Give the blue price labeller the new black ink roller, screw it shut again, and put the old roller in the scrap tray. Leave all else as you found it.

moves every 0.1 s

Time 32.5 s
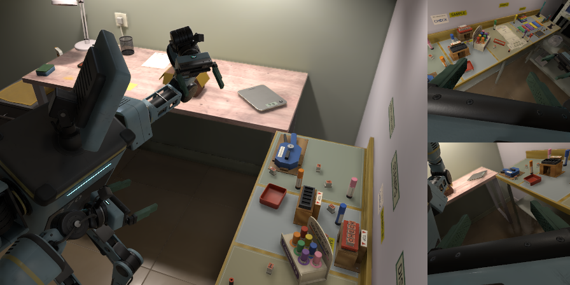C537 R449682433565524572572511431110e369676329 L492638503536547419409500459110e466679585

hold
R500498500 L500498500
R500493500e499491501 L499493501e500494500
R500487500e498484501 L499487501e500488500
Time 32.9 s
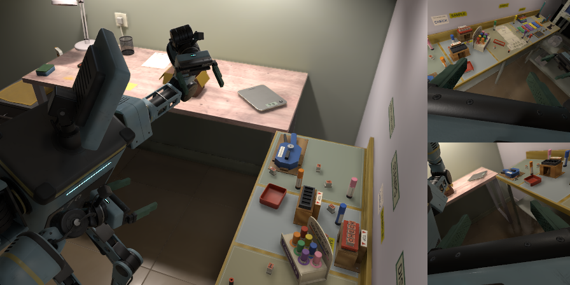C537 R449679433565524572572511431110e369675329 L492636504536547419409500459110e466678585

R500481500e497478501 L499481501e499482501
R499477500500500500500e496474502 L499477500500500500500e497478502
R499475500e496472502 L499475500e497476502
R500480500e497476502 L500480500e498480501
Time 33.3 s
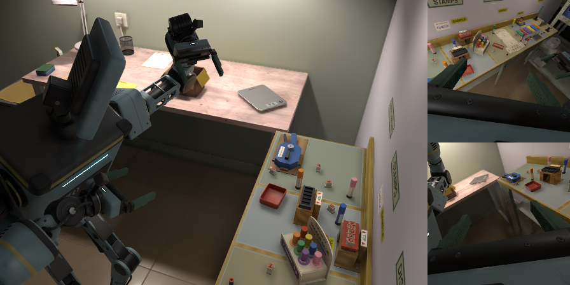C537 R449670433565524572572510431110e368664330 L491626504536547419409500460110e466668586

R500485500500500500500e498481502 L500484501500500499500e499486502
R500481501e497477502 L500481501e498483501
R500478500500500499500e496473503 L500479500e497479502
R500480500e496476502 L499481500e497481503
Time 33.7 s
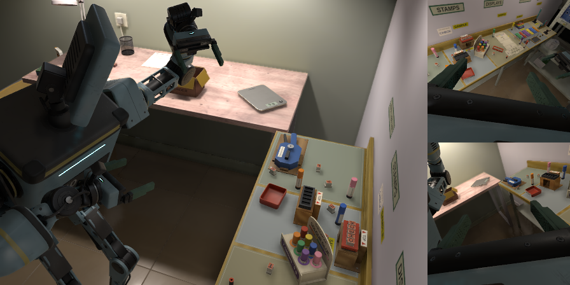C537 R449661433566524572572510431110e366653331 L491618504536546419409501460110e465660586

R499481500e496476503 L499481500499500500500e497481502
R499479500e495472503 L499479501e496479503
R500480500e495473504 L500480501e496479503
R500479500e495471504 L500479501e496477503
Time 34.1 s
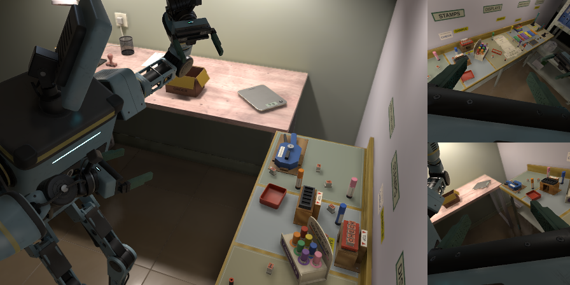C537 R449652433566523572572510431110e364642332 L491609504536546419408500460110e463651587

R500480500e495471505 L499480500e496479503
R500482500e494471505 L499482500e495480503
R499482501e494470506 L500482500e495480503
R500482500e493468507 L501483501e494479504
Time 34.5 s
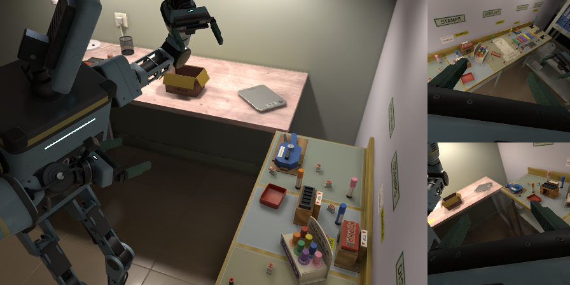C537 R448644433566524572572510431110e362629334 L491601504536546419408500460110e461642588

R501483499e492465509 L501483500e493478505
R501485499e492464510 L502486499e492479505
R501493500501500501500e495472509 L503492499501499501500e494484504
R501500499501500502500 L504500498
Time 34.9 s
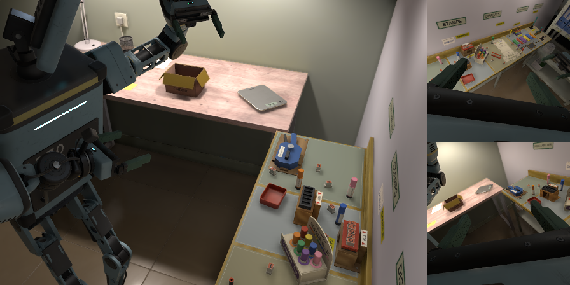C537 R449639433566523572572510431110e359616338 L491596504536546419409500459110e458633590

R501502499
L501502499
hold
R499498501 L499497501500500500500
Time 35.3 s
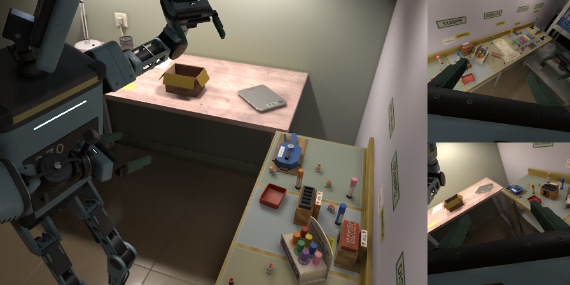C537 R449640433565524572572511431110e359614339 L492597503536547419409500459110e458633590

hold
B501502500
B502505501
B503509503
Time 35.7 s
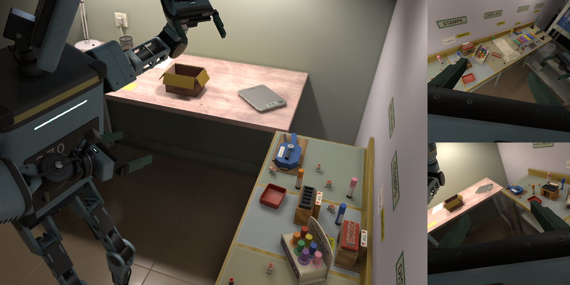C537 R450640434565524572572511431110e360614339 L493596504536547420409500459110e458632591

B505513504
B507518505
B508522506
B509525507
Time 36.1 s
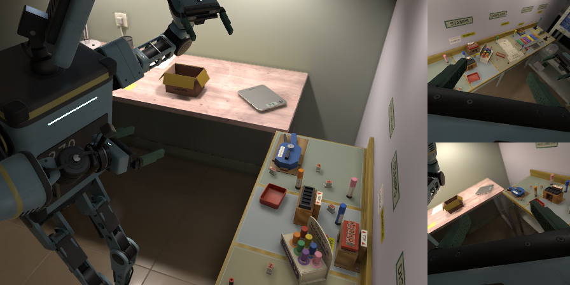C537 R458640440564524573573511432110e368614344 L500596511537547420410500457110e463632597

B510528508
B511531509
B512533509
B513535509
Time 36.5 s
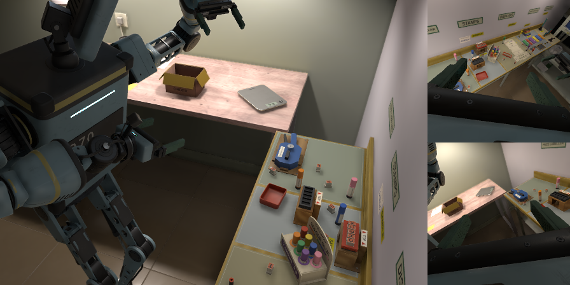C537 R470640452562524575575511434110e382614352 L510596524540547421411500455110e470632608

B514537510
B514538511
B514538511
B514538511
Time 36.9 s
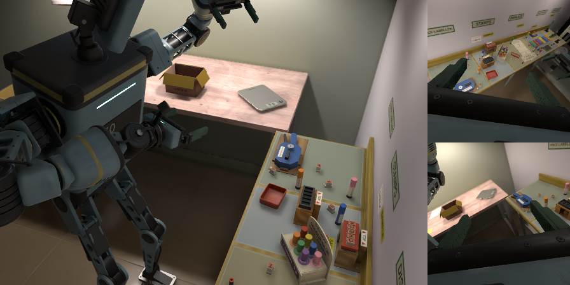C537 R485640466560524576577511437110e400614363 L522596539542547422412500452110e480632622

B514538511
B514538511
B513536510
B513535509
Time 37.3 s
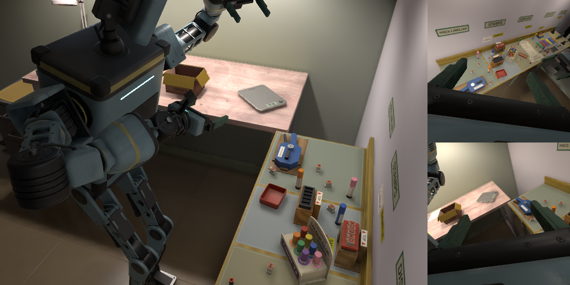C537 R499640480557524578579511439110e417614375 L534596554544547424414500449110e489632636

B512532509
B511530508
B510527508
B509523507
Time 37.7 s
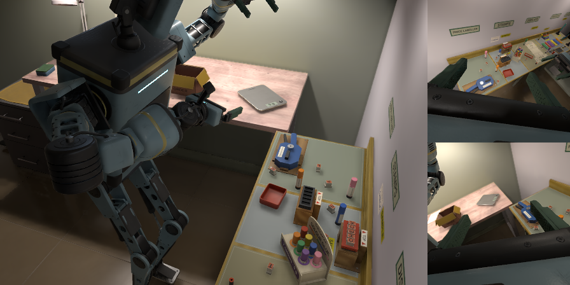C537 R508640490556524580580511441110e430614384 L541596565546547425415500448110e496632647

B507520506
L499500499 B506516504
B504512503
B503507502
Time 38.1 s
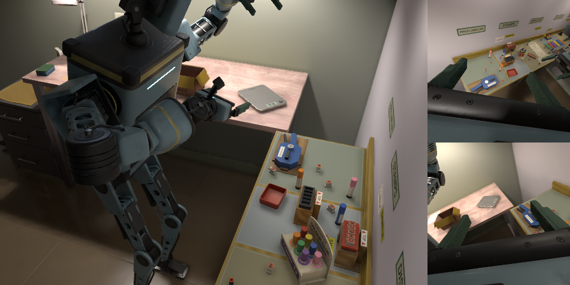C537 R514640497554524580581511442110e438614390 L547597573547547425416500446110e499633653

B501503501
hold
hold
hold
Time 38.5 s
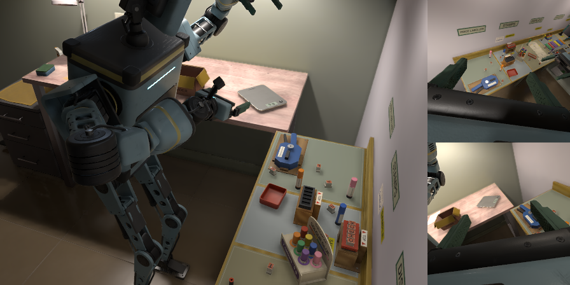C537 R514640497554524580581511442110e438614390 L546596573547547425416500446110e500633654

hold
hold
hold
hold
L500500501e505503497
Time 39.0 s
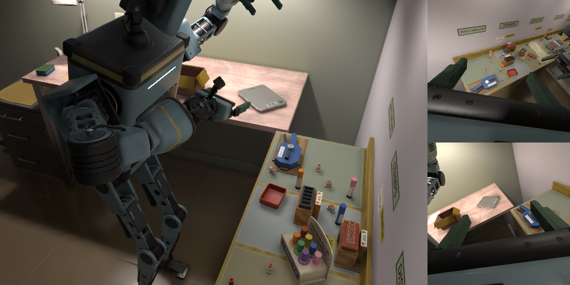C537 R514640497554524580581511442110e438614390 L546596573547547425416500446110e500633654

Le508506496
Le510508495
Le511508494
Le513508492
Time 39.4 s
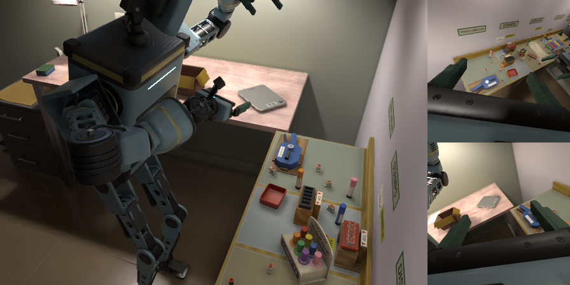C537 R514640497554524580581511442110e439614390 L546596573547547425415500447110e504636652

Le517511489
Le520512486
L500501500e521512484
Le516508487
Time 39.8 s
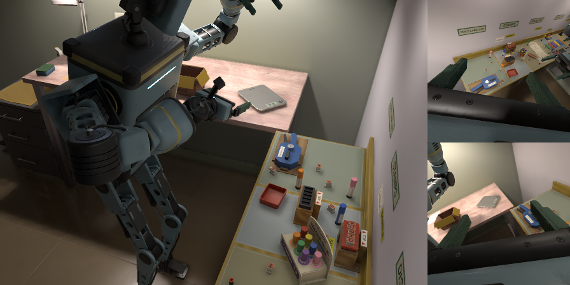C537 R514640497554524580581511442110e438614391 L546596573547547425415500447110e512640646

hold
hold
hold
hold
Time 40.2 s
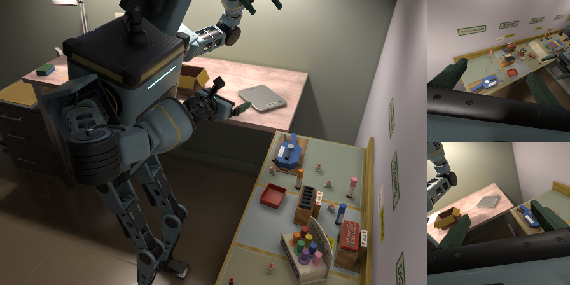C537 R514640497554524580581511442110e438614391 L546596573547547425415500447110e514641644

Re500506498
hold
Re501510498
Re501514497
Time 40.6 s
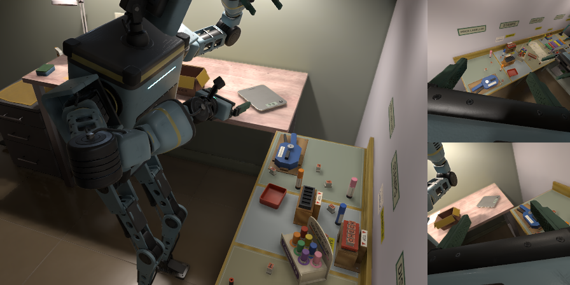C537 R514640497554524580581511442110e439617390 L546596573547547425415500447110e514641645

R501500499e501518497
R501500499e501521497
Re502524497
Re503526498
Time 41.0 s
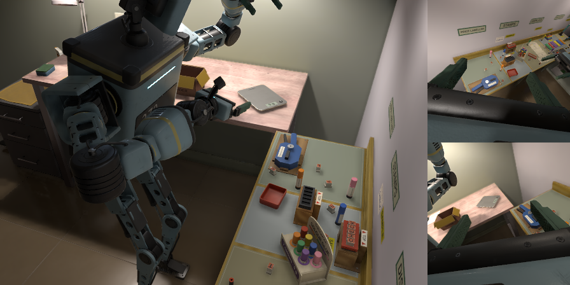C537 R514640497554524581581511442110e439626389 L546597573547547425415500447110e514641645

hold
hold
hold
hold
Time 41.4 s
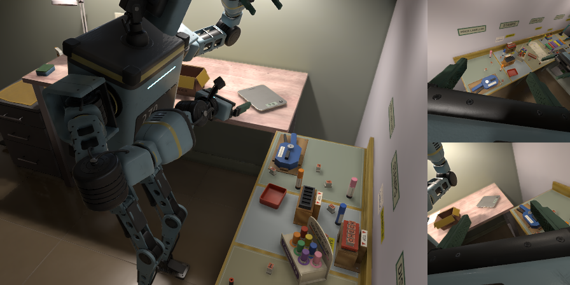C537 R514640497554524581581511443110e440629388 L546596573547547425415500447110e514641645

R505511499498502501460 L503510496502502500460
R511523498495503503460 L505521492506505500460
R519536497492505505460 L508533487510508500460
R524545497490506506460 L510542484512511500460
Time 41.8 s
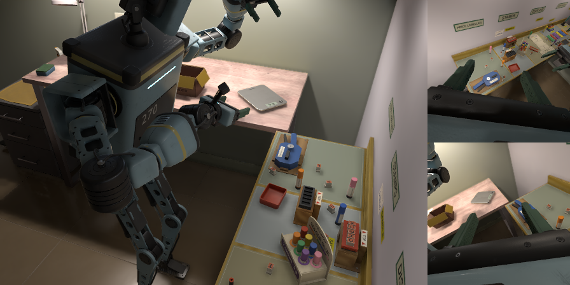C537 R517646496556529578579511440080e443633390 L548602571544551426413503451085e515644643

R526552496489507506460 L512547482513512501460e509519489
R526553495489507506464 L512549482514512500470e508516489
R526553495489507507500 L511549481514512500500e507514490
R526552495488508507500 L511548482514512500500e507512489
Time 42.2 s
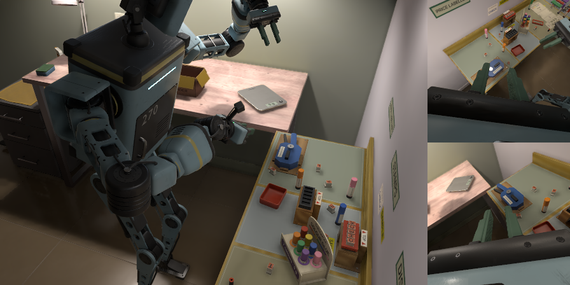C537 R530671495560548564571507429023e453641395 L553625562529567432405512471033e518652638

R525551495488508507500 L511549483514512500500e508512487
R523547495490507506500 L511548483514512500500e506506491
R518538496492505505500 L512549483514512500500e506502492
R512527497494504504500 L512548484514512500500e509505487
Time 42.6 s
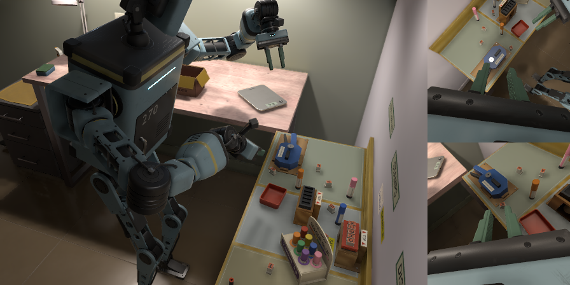C537 R539689493561561551563502423023e461647402 L557644555519579442402515489033e521655634

R507513498 L512548484514512500500
L512548484514512500500
L512547483514512500500e512505480
R499500500 L512547484514512500500e512503480
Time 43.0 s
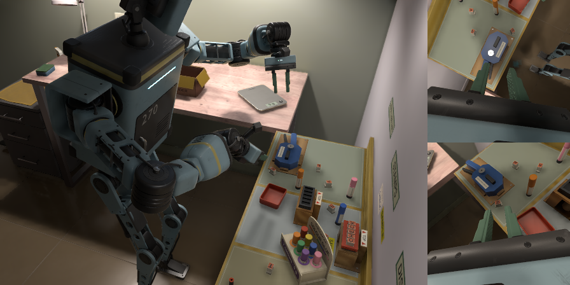C537 R542694492560564547561500421023e463647403 L563667547508591459402514513033e526659626

L513547485514512500500
L513548484514512500500
L513546484514512499500e512506472
L513546484514512499500e512502473
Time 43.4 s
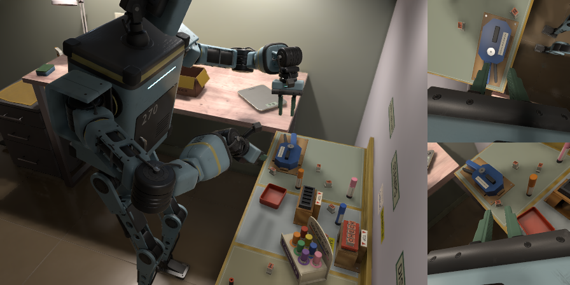C537 R541694492561564547561500421023e463648403 L568685541502597476406510531033e532663614

L513544485513512500500e511504471
L512542486513511500500
L510533489510509499500
L507523492507506499500
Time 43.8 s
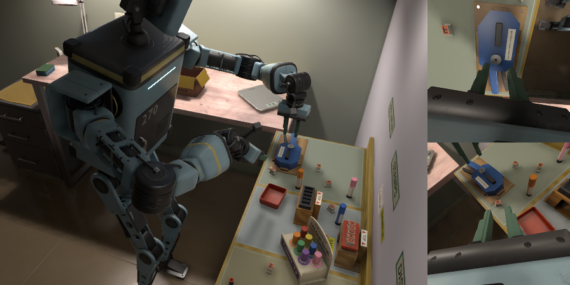C537 R541694492561564547561500421023e463648403 L574705534500600497413501550033e536665602

L503512496503503500500
L501504499501501500500
L500500500
hold
hold
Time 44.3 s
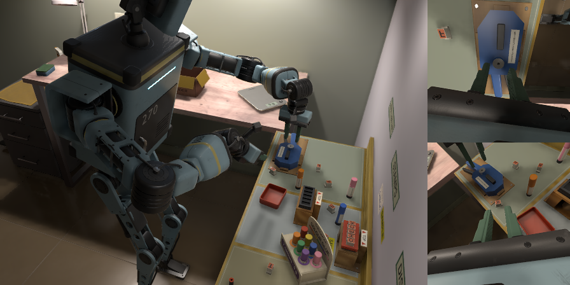C537 R541694492561564547561500421023e463648403 L574708533500600500415500552033e536666599

hold
L501508501
L501517502
L501520503
L501518502
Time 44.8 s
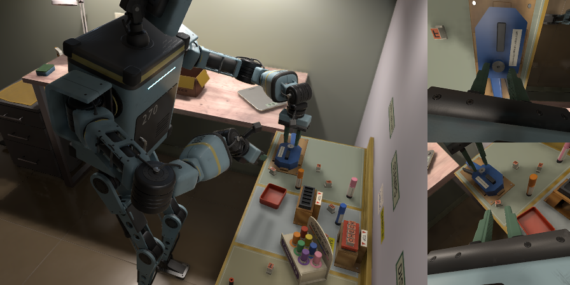C537 R541694492560564547561500421023e463648403 L575713533500600500415500552033e535667600

L501515501
L500514500
hold
L500502500
